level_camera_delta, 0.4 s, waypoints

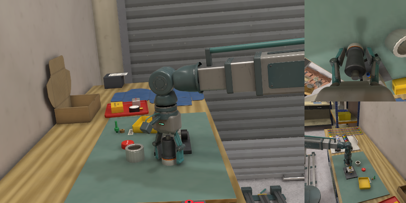R 17 416 902, 0 100 0, -81 0 59, 59. Camera 447, -2 26 96, 100 8 0

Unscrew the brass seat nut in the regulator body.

R501428502500517500500
